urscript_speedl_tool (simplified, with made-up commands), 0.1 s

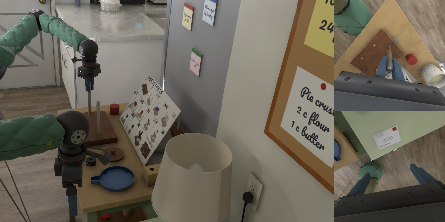R -188 665 706, 0 100 0, 17 0 -99, 110. L -321 781 1593, 0 100 0, 57 0 82, 16. Base. Camera 968, 4 48 87, 100 -9 0

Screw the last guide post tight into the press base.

right: speedl(in_tool([0.000, 0.000, 0.000, 0.00, 0.00, 0.00]), a=5)
right: rq_move(0)
left: speedl(in_tool([0.000, 0.000, 0.000, -0.01, 0.01, 1.93]), a=5)
left: rq_move(233)
set_base([0.000, 0.000, 0.00])
